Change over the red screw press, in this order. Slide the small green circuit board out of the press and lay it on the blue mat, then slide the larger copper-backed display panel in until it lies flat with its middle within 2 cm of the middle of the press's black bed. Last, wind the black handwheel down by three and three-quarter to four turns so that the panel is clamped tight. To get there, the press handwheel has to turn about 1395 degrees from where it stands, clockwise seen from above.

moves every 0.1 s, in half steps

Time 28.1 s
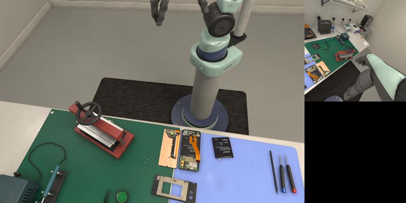C556 R512572362505600493402504481096t515488623i521606624m504606625r487607622l472604602e583548453

hold
Rt507504501i500503499m500501500
Rt537527501i501509496m500509499r500504499
Rt558557487i503525486m500522495r499513495l497504497
Rt550582467i505530479m500539482r497528485l494509493
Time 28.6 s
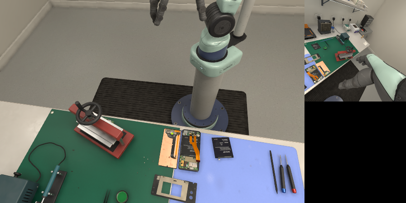C556 R512572362505600493402504481088t553512624i522615620m504617624r487612620l471605602e583548453

Rt510587453i505527478m500535479r496531480l490516486
Rt485561464i503516485r496521484l491516485
Ri501506494l494508492
Rt489509495i501503497m501500501
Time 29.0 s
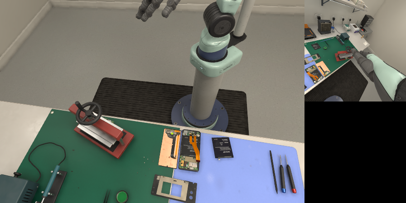C556 R512572362505600492402504481032t563599577i527641600m504651604r483642601l462619590e583548453

Rt496497506i501491508m501475517r501488510l499499501
Rt491489513i502485513m501418516r504440521l503474513
Rt483483516i502473518m501394475r507402492l512434505
Rt477483512i501479513m501423445r506414450l516423471
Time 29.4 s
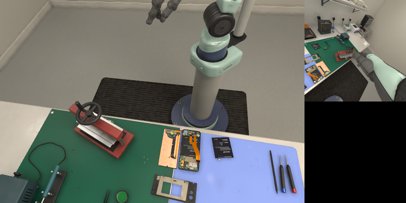C556 R512572362505600492402504481000t551591589i529625614m505569618r486580620l467587605e583548453

Rt482490504i500486507m501470450r504458439l511450450
Rt491494502i500494503m500496479
Rm500500493r500501489
Rt500497501m500501494l501500498
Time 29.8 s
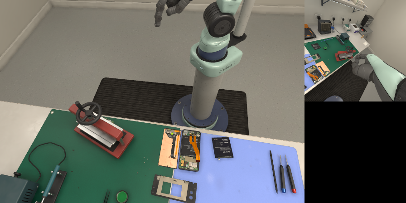C556 R512572362505600493402504481000t533580594i529611621m505540568r490538559l478537556e583548453

R483524502495490505500t500498500r500500499l500500498
R457562508486478515500
R433598514478466521500l500501499
R419618517473462526500t499500500
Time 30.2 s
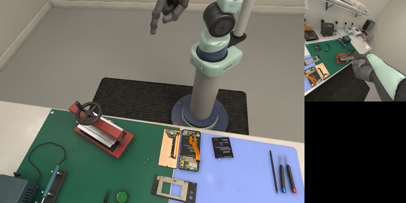C556 R507580363501599488404497471000t533578594i529610622m506541564r490538558l478537554e588549455

R413626518471464526500
R413628518471466526500
R418628515471470524500
R423624512473474524500
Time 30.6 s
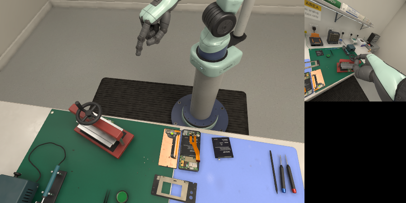C556 R493599364492596471413479455000t532578595i529610622m506541564r490538558l478538555e589550459

R434608510478480521500
R452576509486488515500
R472546505492494508500
R485524502
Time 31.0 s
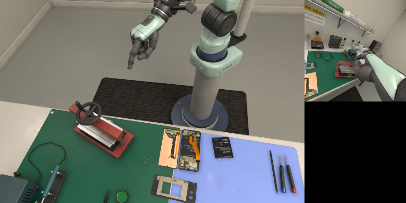C556 R484613365487591461420467449000t532578595i529610622m506541564r490538558l478538555e580548462

R491516502497498503500
R494514500
R494512500
R494514500498498501500
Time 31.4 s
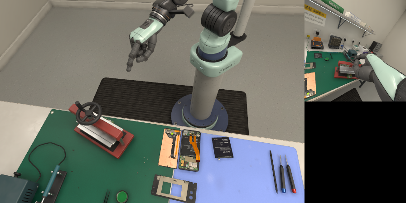C556 R483616365486591460421465449000t532578595i529610622m506541564r490538558l478538555e577547462

R492512500
R492512500498498501500
R492512500
R492512500497498503500
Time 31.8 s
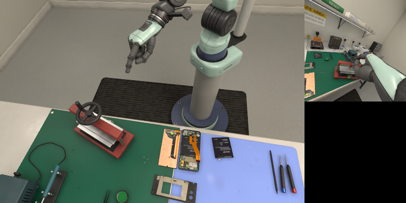C556 R481618365485590459422464449000t532578595i529610622m506541564r490538558l478538555e574547462

R494512500
R494512500
R494512500498498501500
R492512500
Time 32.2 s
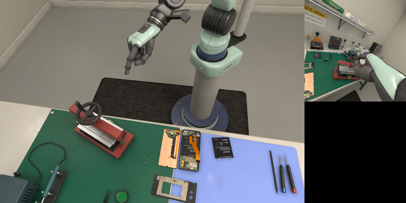C556 R480620365485589457423462449000t532578595i529610622m506541564r490538558l478538555e572547463

R494512500498498501500
R492512500499500504500
R493506502497500505500
R494502500497498505500
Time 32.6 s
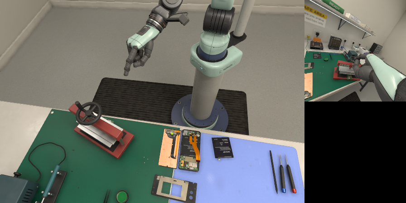C556 R479621365483588456424460449000t532578595i529610622m506541564r490538558l478538555e568547465

R493504502
R492516500
R491518502e433512547
R489520501498500501500e407522568
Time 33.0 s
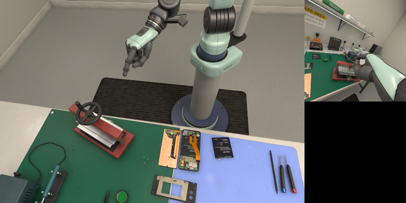C556 R477622366482587455425458449000t532578595i529610622m506541564r490538558l478538555e561547471

R489528501e387530573
R488536499500498502500
R488534497
R488528497499498504500e424528531
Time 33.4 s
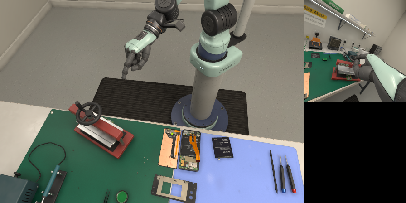C556 R476627366482587454426457449000t532578595i529610622m506541564r490538558l478538555e544553482

R488524497497498503500e436526525
R488524499e438528524
R488524499497498503500e443528521
R488524499497498503500e446526518
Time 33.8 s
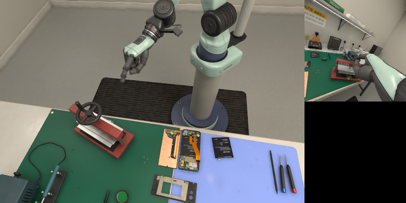C556 R473631365481586453427455448000t532578595i529610622m506541564r490538558l478538555e534557486

R488524499497498503500e449526514
R484526498495500505500e445530513
R469554499494500509500e408554514
R451588496491502512500e362590515
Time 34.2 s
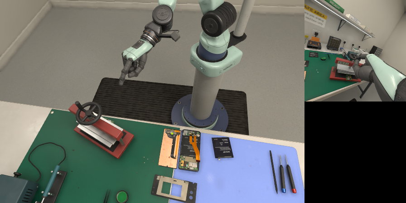C556 R471636365479584450429452449000t532578595i529610622m506541564r490538558l478538555e524562488

R438620491490502516500e326630512
R435634486489506518500
R436640482491510518500
R439640481493514519500
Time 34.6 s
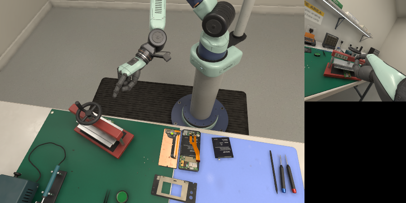C556 R460655364470579447432443454000t532578595i529610622m506541564r490538558l478538555e496584489

R439640479496518517500
R442636477498522516500
R459602482e434592440
R478560488500510506500
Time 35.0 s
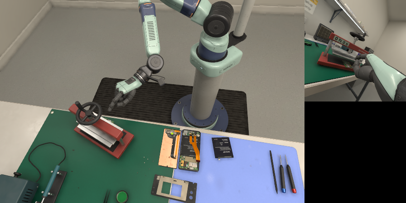C556 R450677360458575449433436462000t532578595i529610622m506541564r490538558l478538555e479608481

hold
hold
hold
hold
hold
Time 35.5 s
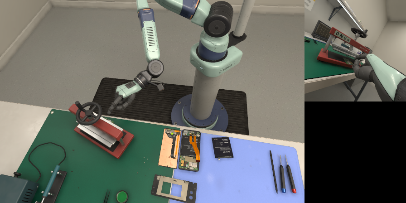C556 R449680360456574450433435463000t532578595i529610622m506541564r490538558l478538555e477609479

R490516483
R482530465500502500500e481514452
R475536452e480506431
R476530455e483500434
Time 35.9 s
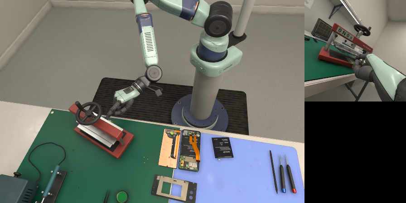C556 R446684354456574450433435464000t532578595i529610622m506541564r490538558l478538555e475611473

R483526469
R490522481
R496518493
R500512500
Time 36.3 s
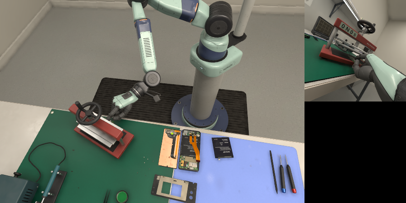C556 R444687351456574450433436464000t532578595i529610621m506541564r490538558l478538555e474612467

R502506507
R506502510
R505500512
R506498510
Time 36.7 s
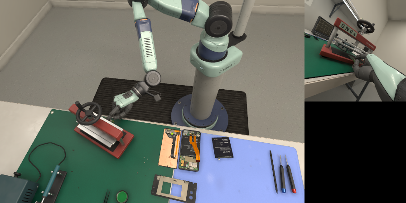C556 R445687353456574450433435464000t532578595i529612621m506541564r490538558l478538555e474613468

R504490507
R504480507
R510466517i499498500
R517450529i500499500
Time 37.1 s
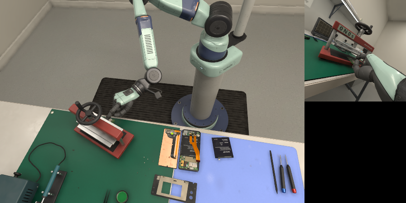C556 R446684355456574450433435464000t532578595i529609621m506541564r490538558l478538555e475610470

R522428534
R520414534i500501500
R515430522
hold
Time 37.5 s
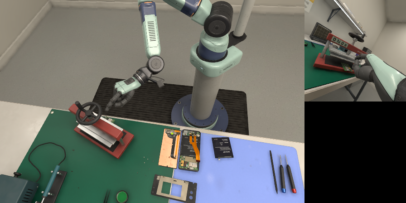C556 R449672360456574450433435464000t532578595i529610621m506541564r490538558l478538555e481599476

R503486503
hold
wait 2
Rt500498502m500499501
Rt499485515i499499501m500498512r500500501
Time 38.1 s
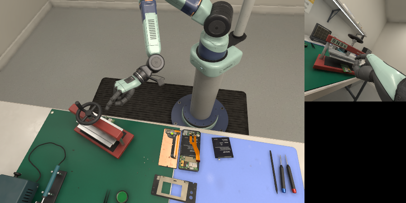C556 R449671360456574450433435464000t532577596i529610621m506540564r490538558l478538555e482597477

Rt494453531i497497502m499509540r500500502l500500501
Rt488426528i496496503m500541557r500501505l501500502
Rt486429513i496497502m500565546
Rt488453499i498498501m500556521l501501504
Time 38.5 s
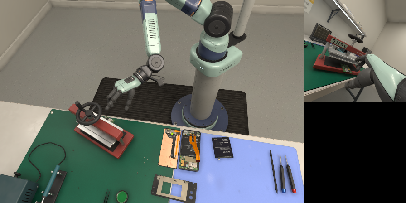C556 R449671360456574450433435464080t520502627i524607624m505588626r490538563l479538557e482597477

Rt493477495m502530502
Rm501510499r500501501
Rr500501501
R500498500495508495500t500501500i500499500m500499500r500501501
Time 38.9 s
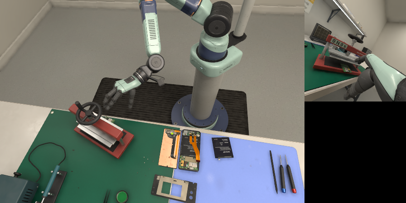C556 R449671360456574450433435464096t515488623i524604625m506606625r490539564l479539559e482597477

R498494501487520484500r500501501
R498490500477534476500t500506502m500499500r500501501
R496488501472542470500t500509502i500499500m500498500r500501500l500501499
R496490499469546468500t500505501m500495500r500500501l500501500
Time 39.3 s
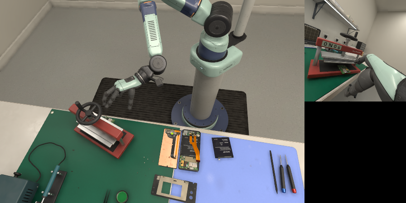C556 R449670360456574449420442484090t516495625i523597627m506603625r490540565l479539559e480599475

R496492501469546466500i500501499
R496494499469546466500t499502499m500495500l500500501
R496494499469546466500i501504498m500496500
R494494499469546466500t500504500i501498498m500495500
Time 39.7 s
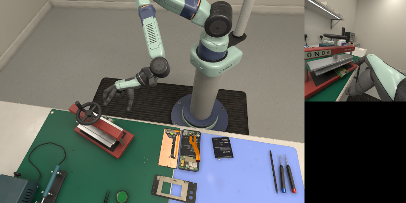C556 R448668360457573447410459516083t515498624i523595627m506597625r490540566l478539560e477604471

R495496497470546464500t500502500i500500499m500499500e490508465
R495498497470546464500t500512501i500502499m500495500r500500498l501500498e495496462
R497498497469546466500t500504500i500503499m500495500r500501500l501500500e494500466
R497498497467546465500t500503500i500492499e495502470
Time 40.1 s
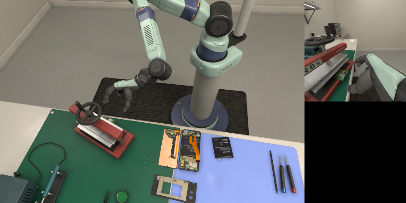C556 R447668359458572445412482544073t515505625i524596626m506591625r490540565l479539559e476606465

R497502497467544465500t500500499i500491499m500495500r500500501e499496473
R495502497467544465500t500503500i500491500m500495500e498500477
R495502497467544465500t500504500i500496500m500495500e501492480
R495504497468544463500t500504500i500495500m500495500e500494484
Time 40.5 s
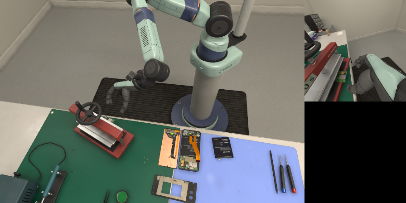C556 R447668359457570442425509566062t515508625i523585626m506586625r490540566l479539560e475606462

R495504497466544463500t500504500m500496500
R495506497466542463500t500504500i500496500m500495500e497508497
R495508497466542463500t500504500i500496500e500500500
R495508497466540463500t500504500i500495500m500495500e499502504
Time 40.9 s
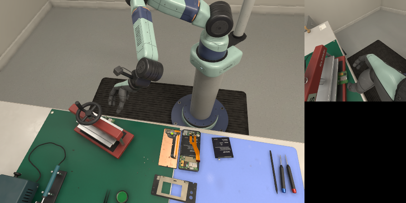C556 R446669358458567439447536577052t515513625i523580626m506580625r490540566l479539560e475606460

R495508497466540463500t500504500i500496500e502496507
R495510497464540462500t500504500i500495500m500495500e501500513
R495510497464540462500t500504500i500496500m500496500e500504516
R495512497462538462500t500504500i500494500m500495500e499510520
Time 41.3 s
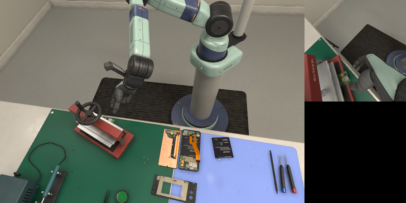C556 R445671357457564436475560576042t515517625i523574626m506575625r490540566l479539560e475606462

R495512497463538460500t500504500i500496500m500496500e502504523
R494512499463536460500t500504500i500495500m500495500e503502528
R494512499463536460500t500505500e505496528
R494514499463534460500t500505500i500495500m501495500e504502532
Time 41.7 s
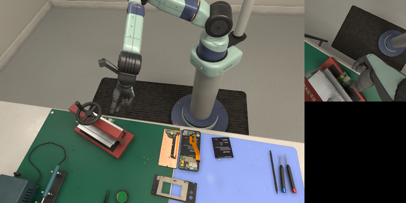C556 R444673357457559432505577563032t515522625i523569626m506569625r490540566l479539560e475607466

R497516497463534460500t500505500e506500532
R497512497467528467500i500499500m500499500e506498526
R498508500479518478500t500508498i500496499m500496499r500500499l500500499e506496518
Rt500501500i500499500m500499500r499500500l500499500
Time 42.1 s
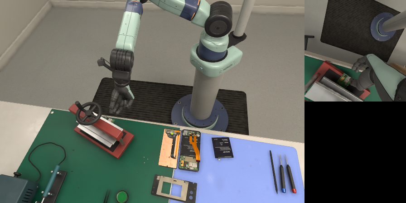C556 R444674356456555429527584547021t515529624i523565625m506565625r490540566l479539559e476606470

Rt500504499i500497499m500497499r500500499l500500499
Rt500498500i500501500m500501500r500500501l500500501
Rt500499500l501500500
Rl500500501
hold
R499502498
R491508485r500500499l500500499
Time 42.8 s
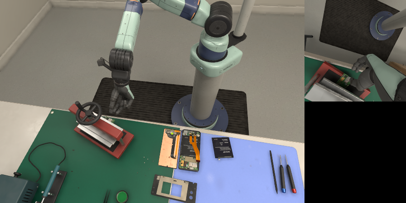C556 R444674356457555428528584547022t515528624i523565625m507566625r490540567l479539560e476606470

R484516473
R478516464500502500500
R478512464
R483506471
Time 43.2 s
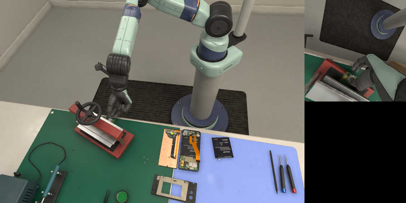C556 R441677351456555429529584547022t515528624i523565625m507566625r490540566l478539559e475608465

R486504480t500504500i500497500m500496500
R493502488t500503500i500499500m500499500
R496504493t501508498i500497499m500497499r500501498l501500498
R500504498t501512497i499495499m499495498r500500497
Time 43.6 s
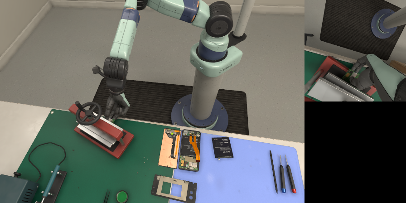C556 R439677349456555429529584547016t515532624i523563625m506563625r490540565l479539559e474609463

R500506500t501508498i500496499m500496499r500500497l501500497
Rt500506498i500496499m500497499r500500497
R500504500t500505498i500496499m500497499r500500497l501500498
Rt499493503i500500502m500499502r500500504l500500503
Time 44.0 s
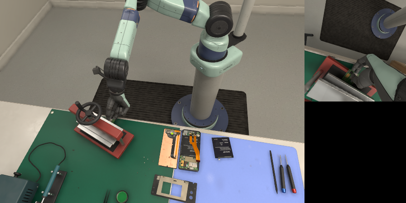C556 R439678349456555429529584547003t516541621i523558624m506559623r490540561l479539556e474610462

Rt499490503i500505502m500499502
R500502500t500496502i500503501m500502501r500500504
Rt501508498i500496498m500497498r500501498l500500499
Rt501515496i499492498m500495498r500500497l500500497
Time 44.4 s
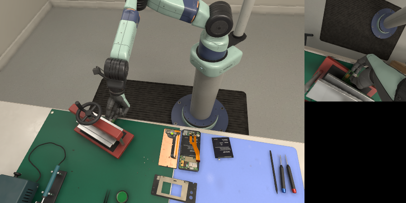C556 R439678349456555429529584547008t516536623i523560625m506558624r490540565l479539559e474610462

Rr500500497l501500497
Rr500500497l501501497
Ri500497499m499495498r500500497
R504500507t501509497i500496499r500500497l500500498
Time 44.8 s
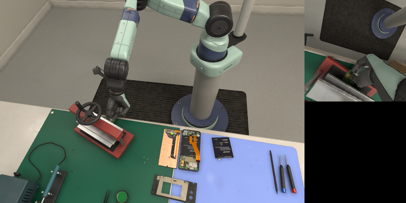C556 R439678349456555429529584547001t516540623i523556624m506556624r490540561l479540555e474610463

R513496522r500500497l500500498
R523492539t501510497l500500498
R533486549r499501498l500501498
R542482554
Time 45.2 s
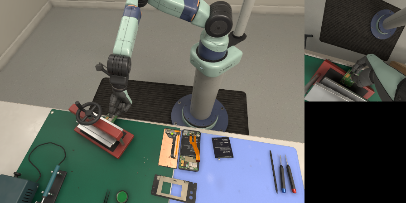C556 R442677354456554429528584546000t516540623i523555624m506555624r490540558l479540552e475608468

R553480552498498501500i499496498m500495498r500501498l500501499
R566476543495498503500r500501499l500501499
R580472534493498504500
R596470520490496506500
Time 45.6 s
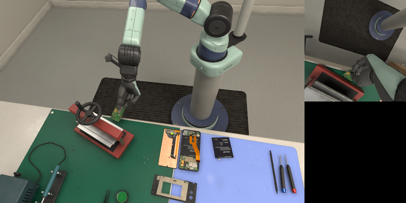C556 R452673361456552427527585545000t516541623i523555624m506554623r490541557l478541551e479603477

R609468509487496509500t501510497m500497499r500501499
R618468498485496509500
R625468494483494510500
R628468491483494510500
